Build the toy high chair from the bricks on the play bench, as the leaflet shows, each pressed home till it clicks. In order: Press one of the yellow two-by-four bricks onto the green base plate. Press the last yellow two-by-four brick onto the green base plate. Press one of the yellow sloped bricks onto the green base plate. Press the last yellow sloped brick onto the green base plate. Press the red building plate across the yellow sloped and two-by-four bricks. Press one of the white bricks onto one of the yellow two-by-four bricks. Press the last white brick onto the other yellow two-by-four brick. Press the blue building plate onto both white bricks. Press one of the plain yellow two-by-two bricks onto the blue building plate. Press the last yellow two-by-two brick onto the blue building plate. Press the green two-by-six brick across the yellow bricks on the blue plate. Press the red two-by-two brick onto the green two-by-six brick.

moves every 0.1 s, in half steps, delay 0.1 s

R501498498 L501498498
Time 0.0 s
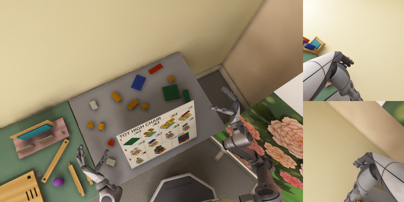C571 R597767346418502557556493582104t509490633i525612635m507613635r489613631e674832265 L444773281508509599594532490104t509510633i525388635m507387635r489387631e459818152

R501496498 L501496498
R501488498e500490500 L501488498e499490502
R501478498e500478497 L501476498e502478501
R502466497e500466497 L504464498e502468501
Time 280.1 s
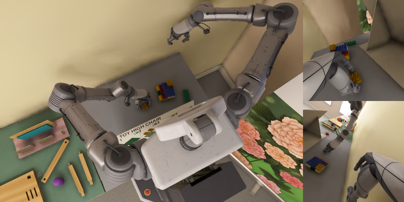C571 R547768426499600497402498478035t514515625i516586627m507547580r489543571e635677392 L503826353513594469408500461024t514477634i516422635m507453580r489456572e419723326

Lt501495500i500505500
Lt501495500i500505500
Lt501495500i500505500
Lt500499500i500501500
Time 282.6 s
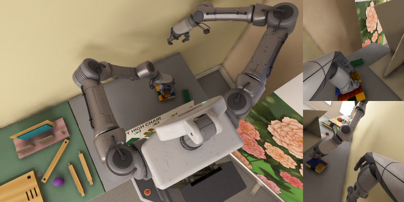C571 R547768426499600497402498478035t514515625i516586627m507547580r489543571e635677392 L538807369509594467403500474013t515469634i516428635m507452568r488453560e448710348

L515516505500500500500t504463484
L504512500t504463484
L501504498t503463484
L501502498t503463484
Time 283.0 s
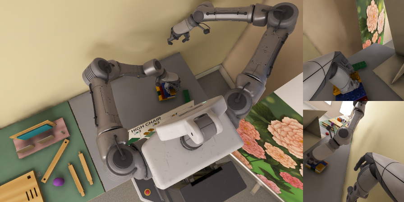C571 R547768426499600497402498478035t514515625i516586627m507547580r489543571e635677392 L544810371508594467403500475013t515469634i516428635m507452568r488453560e455713349

Lt503463484
Lt503463484
Lt503463484
Lt503463484
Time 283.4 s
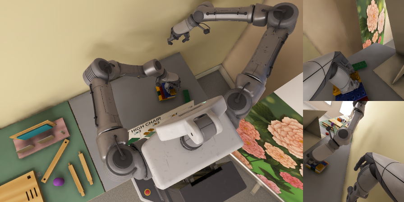C571 R547768426499600497402498479035t514515625i516586627m507547580r489543571e635677392 L545810371508594467403500475013t515469634i516428635m507452568r488453560e455713349

Lt503463484
Lt503463484
Lt503463484
L498500495505500498500t503463484
L496504494511498496500t503463484
L495506493511496496500t503463484
L496506496t503463484
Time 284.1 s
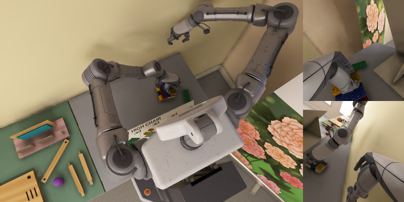C571 R547768426499600497402498478035t514515625i516586627m507547580r489543571e635677392 L544811371510595470403502475013t515469634i516428635m507452568r488453560e453714349

L499506497t503463484
L503506499t503463484
L501504498t503463484
L499504497t503463484
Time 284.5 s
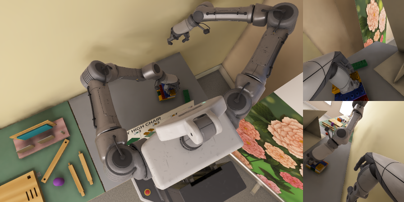C571 R547768426499600497402498478035t514515625i516586627m507547580r489543571e635677392 L544812371511596473404503474013t515469634i516428635m507452568r488453560e452716348

L497508496t503463484i507539481
L497512496t503463484
L497516496t503463484
L498518495t503463484
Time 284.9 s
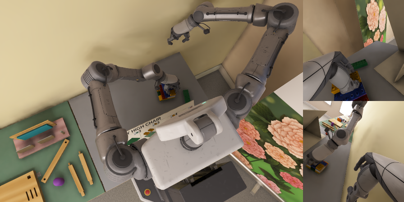C571 R547768426499600497402498478035t514515625i516586627m507547580r489543571e635677392 L544813371511596473404504474013t515469634i517428635m507452568r488453560e452717348

L498520495t504462483i506538482
Lt504462483
Lt504462483
Lt504463484
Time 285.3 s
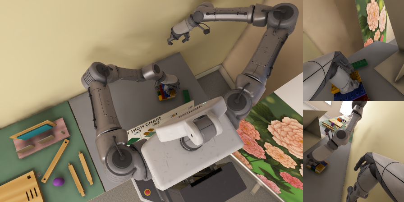C571 R547768426499600497402498478035t514515625i516586627m507547580r489543571e635677393 L544814371511596473404504474013t515468633i517428635m507452568r488453560e453717348

Lt504463484
L497514496t502480494i503521494
L497508496t500499500i500500501
L498504495t500501500i500499500
L498500495
L499496497t500501500i500500499
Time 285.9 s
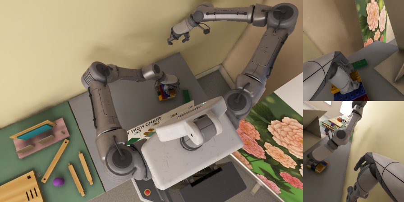C571 R547768426499600497402498479035t514515625i516586627m507547580r489543571e635677392 L544814371511596473404503474015t515470633i517426636m507452568r488453560e452717348

Lt500501500
Lt499505500i500496500m500500501
Lt498510500i499492500m500501506r500502505
Lt499508500r500501505
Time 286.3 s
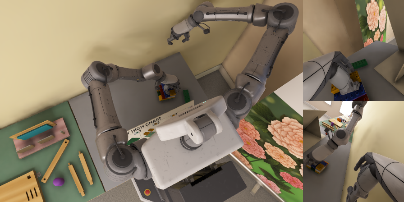C571 R547768426499600497402498478035t514515625i516586627m507547580r489543571e635677392 L544814371511596473404503474018t515472634i517424635m507452568r488453560e452717348

Lt499504500i499498500m500500507r501501506
L499498497i500501500m500500506r501501505
L500488496i500501500m499500505r500501505
L502472496r500502504
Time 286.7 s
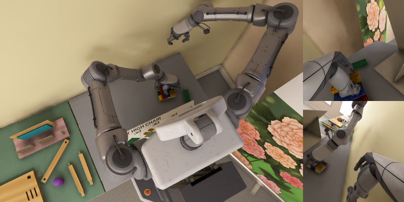C571 R547768426499600497402498478035t514515625i516586627m507547580r489543571e635677392 L544814371511596473404503474028t514480634i516418635m507453577r489455567e452717348

L518462500500502500500m500500502r500501502e512480508
L547462505497506501500
L572474507495508502500
L587490510494510504500
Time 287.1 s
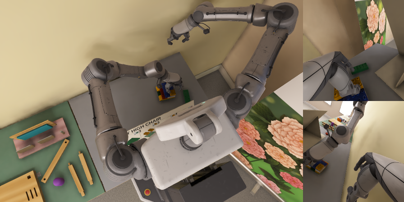C571 R547768426499600497402498478035t514515625i516586627m507547580r489543571e635677392 L548807371510595472403503476028t514480634i516419635m507453580r489457571e455712350

L584510506495512502500
L569526501495510502500e578550501
L545532496497506501500e551558492
L520530492e525548490
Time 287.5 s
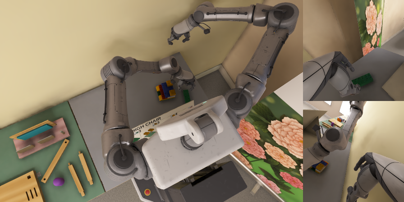C571 R548768426499600497402498479035t514515625i516586627m507547580r489543571e635677392 L565809373506594466401500483028t514480634i516419635m507453580r489457571e474716353

L504520493e506534492
L498512495e501524494
L499506497e502514496
Le504510497
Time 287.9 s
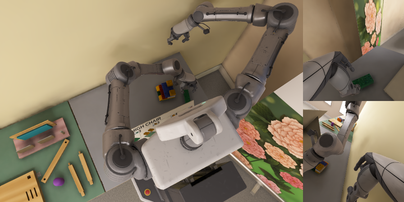C571 R547768426499600497402498478035t514515625i516586627m507547580r489543571e635677392 L568814372505594466401500484028t514480634i516419635m507453580r489457571e476723351

hold
hold
hold
hold
L499512493
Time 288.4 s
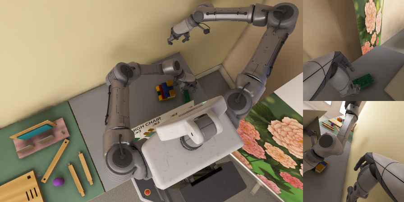C571 R547768426499600497402498478035t514515625i516586627m507547580r489543571e635677392 L568814372505594466401500484028t514480634i516419635m507453580r489457571e476724351

L502528487e504542487
L504540484e504558479
L501542485e505556480
L500534487e506544483
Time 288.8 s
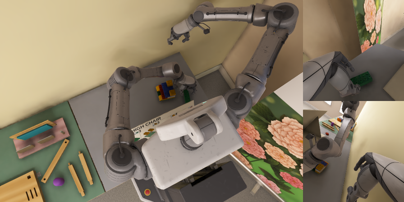C571 R547768426499600497402498478035t514515625i516586627m507547580r489543571e635677392 L569821370505594466401500484028t514480634i516419635m507453580r489457571e476730349

L501524489e505534485
L499514493e505524489
L499506493e504518493
L499500497
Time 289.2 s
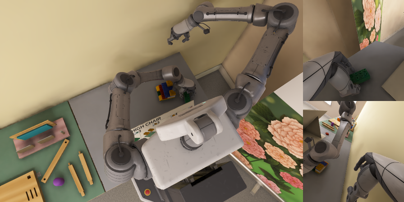C571 R547768426499600497402498478035t514515625i516586627m507547580r489543571e635677392 L569826369505594466401500484028t514480634i516419635m507453580r489457571e477737346

hold
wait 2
Lt500498500i500503500
Lt501496500i500504500
Li500504500
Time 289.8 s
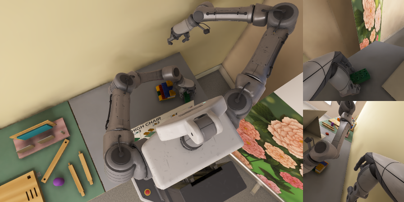C571 R547768426499600497402498478035t514515625i516586627m507547580r489543571e635677392 L569826369505594466401500484026t514479634i516420635m507453580r489457571e477738345

Lt501497500i500504500
Lt501497500i500504500
Li500504500
Lt501497501i500504500
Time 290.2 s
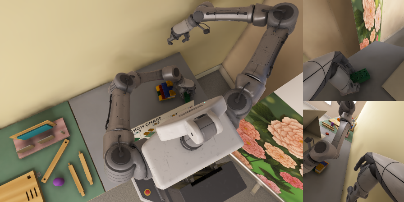C571 R547768426499600497402498478035t514515625i516586627m507547580r489543571e635677392 L569826369505594466401500484020t514475634i517425635m507453580r489457571e477738345

Li500504500
Lt501497500i500505500
Lt500493499i500506499
Lt502478493i503521493m500500497r500500498
Lt504465486i506533485r500500497
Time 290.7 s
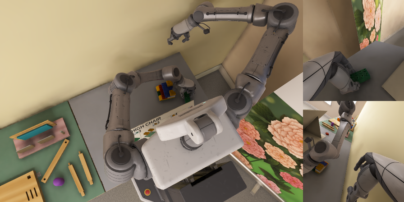C571 R547768426499600497402498478035t514515625i516586627m507547580r489543571e635677392 L569826369505594466401500484016t515473634i516428636m507453580r489457571e477738345

Lt504461483i507537482m500500496r500500497
Lt504461484i507538482m500500497r500500497
Lt504461484m500500497r500500497
Lt504461484m500500497r500500497
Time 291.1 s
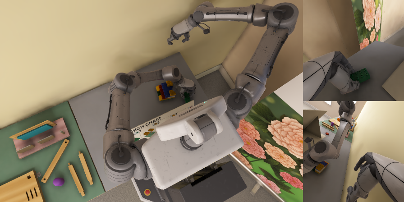C571 R547768426499600497402498478035t514515625i516586627m507547580r489543571e635677392 L569826369505594466401500484013t515470634i517430635m507453576r489456567e477738345

Lt504461483m500500497r500499497
L497486496t504461483m500500497r500499497
L495466497t504461483m500500497r500499497e487488504
L479446505500498500500t504461484m500500497e467486504
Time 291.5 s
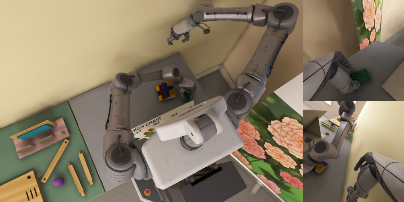C571 R547768426499600497402498478035t514515625i516586627m507547580r489543571e635677392 L569825369505594466401500484013t515470634i517429635m507452572r489456563e476737346

L457430514500496500500t504462484m500500497r500499498e445474503
L435426523499494497500t504461483m500499498e430460505
L421430528499492497500t504461483r500498499e425454503
L417442528498492499500t504461483m500499499e428464495
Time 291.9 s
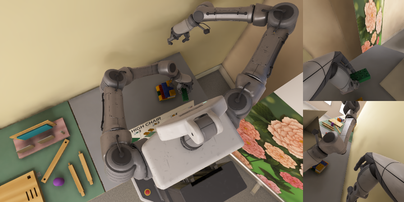C571 R547768426499600497402498478035t514515625i516586627m507547580r489543571e635677392 L561812372507594467402500481013t515470634i517430635m507452568r489454561e465731347

L419452527498494499500t504461483
L436474521498496499500t504461484
L463500511t504462484
L485514504t504461483
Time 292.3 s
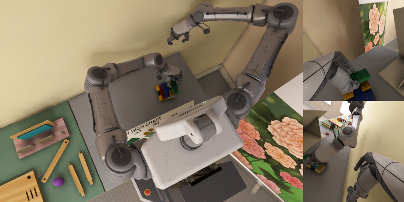C571 R547768426499600497402498478035t514515625i516586627m507547580r489543571e635677392 L545803378509594467403501476014t515470634i517429635m507451567r489453560e451724345

L494510499t504461483
L496504498t504461483
Lt504461483
Lt504461483
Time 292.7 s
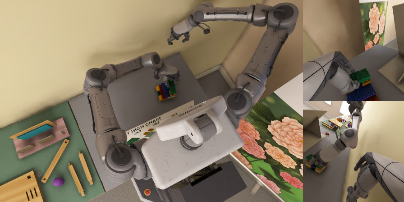C571 R547768426499600497402498479035t514515625i516586627m507547580r489543571e635677392 L543805379509594466403501476014t515470634i517429635m507451567r489453560e450726345

L499498497t504461484
Lt504461484
Lt504461483
Lt504461483
L499498497t504461483
Lt504461483
L499500497500498500500t504461483
L498504499499494502500t504461484
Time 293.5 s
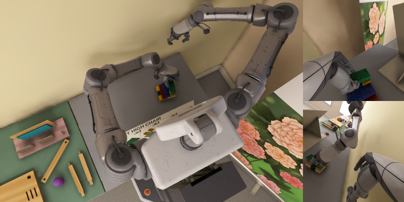C571 R547768426499600497402498478035t514515625i516586627m507547580r489543571e635677392 L543805379509594466403501477014t515470634i517429635m507451567r489453560e450726345

L496506498t504461484
L499506497t504461483
L499504497t504461483
L501504498t504461483
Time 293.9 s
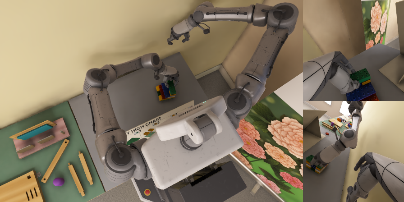C571 R547768426499600497402498478035t514515625i516586627m507547580r489543571e635677392 L542806379509594466403500474014t515470634i517429635m507451567r489453560e450726344

L501504498t504461484
L500504496t504461484
L497506496t504461483
L497512496t504461483
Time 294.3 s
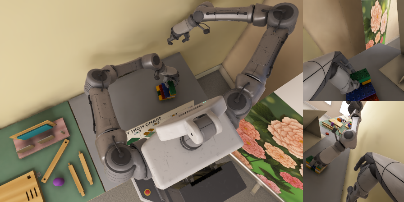C571 R547768426499600497402498478035t514515625i516586627m507547580r489543571e635677392 L543808379509594466403500474014t515470634i517429635m507451567r489453560e451727344

L497516496t504462484
L497520496t504462484
L497518496t504462484
Lt505461483
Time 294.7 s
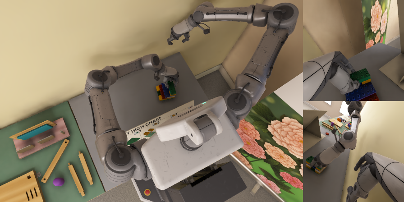C571 R547768426499600497402498478035t514515625i516586627m507547580r489543571e635677392 L543809379510594466403500474014t515470634i517430635m507451567r489453560e451728344

Lt505461483
Lt505462484
Lt505462484
L497514496t502479494i502520493
L497508496t500499500i500501500
L497502496t500501500i500499500
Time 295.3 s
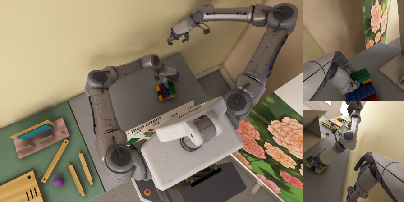C571 R547768426499600497402498478035t514515625i516586627m507547580r489543571e635677392 L543809379510594466403500474014t515471634i517429635m507451567r489453560e452728344

L497498496
L497494496i501500500
Lt500500499
Lt499504500i500496500m500500501
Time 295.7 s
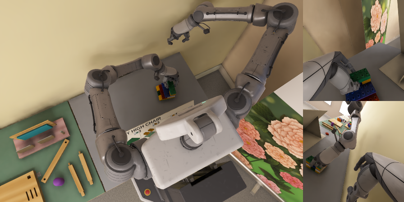C571 R547768427499600497402498479035t514515625i516586627m507547580r489543571e635677392 L542809379509594466403500474018t515472634i518427636m507451567r489453560e451728344

Lt499509500i499491500m500501506r500502505
Lt499507500
Lt500503500i499497500m500500506r500501506
Lm500500506r500501506
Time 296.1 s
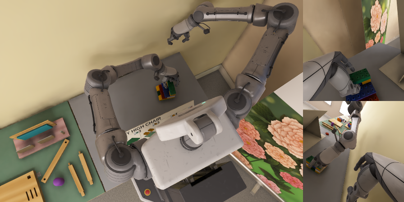C571 R547768426499600497402498478035t514515625i516586627m507547580r489543571e635677392 L542808379509594466403500474029t514480634i517418636m507452573r489455565e451728344

L495486493t500500501i499500500m500501505r500501505
L488468485500498500500m499501504r500501503
L466462470500494500500r500501502
L437470448496488498500m500500501
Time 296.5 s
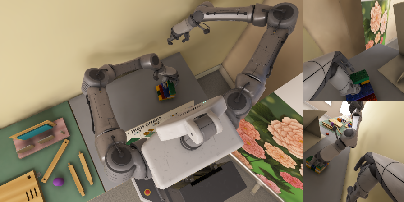C571 R547768426499600497402498478035t514515625i516586627m507547580r489543571e635677392 L541804378510594466404500473028t514480635i516418636m507453579r489456570e449725344

L415484433495482497500
L409494427493478496500
L408500425490478497500
L410506426488476496500
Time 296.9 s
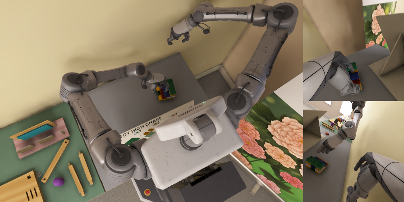C571 R547768426499600497402498478035t514515625i516586627m507547580r489543571e635677392 L524802364516592465408501460028t514480635i516418636m507453580r489457571e429719336

L410508426489474495500
L410508426491474496500
L408508425491472496500
L408510425490470493500
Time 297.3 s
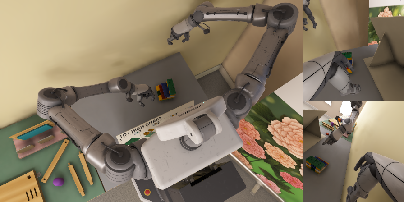C571 R547768426499600497402498478035t514515625i516586627m507547580r489543571e635677392 L505803349526589463418500443028t514480635i516418636m507453580r489457571e410717318

L410510426490472493500
L409510427490472493500
L409510427493472492500e450516350
L410510426493472492500e461514342
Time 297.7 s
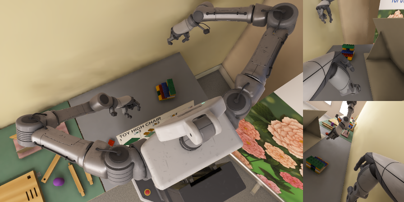C571 R547768426499600497402498478035t514515625i516586627m507547580r489543571e635677392 L486805334538585465432500427028t514480635i516418636m507453580r489457571e395718291

L409510423493472492500
L408510425493474492500
L411512424495476493500
L412516425495476493500
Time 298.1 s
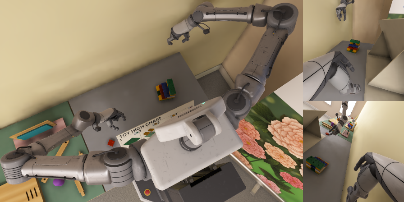C571 R547768426499600497402498478035t514515625i516586627m507547580r489543571e635677392 L468807319550581470448500415028t514480635i516418636m507453580r489457571e389719259

L416520427496478494500
L424524428498482495500
L445528441498486495500
L474530462
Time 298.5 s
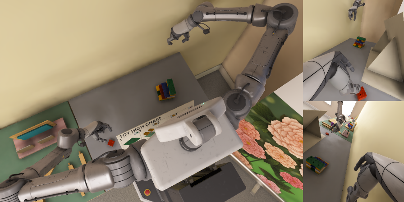C571 R547768426499600497402498478035t514515625i516586627m507547580r489543571e635677392 L451811304557578476461500408028t514480635i516418636m507453580r489457571e391716235

L496526482
L501518494
L502508496
hold
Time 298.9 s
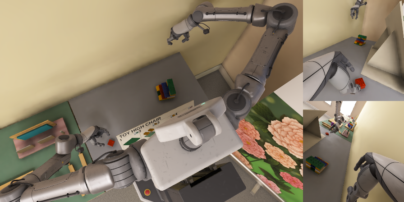C571 R547768426499600497402498478035t514515625i516586627m507547580r489543571e635677393 L449816300559578476463500407028t514480635i516418636m507453580r489457571e392719230

hold
hold
hold
hold
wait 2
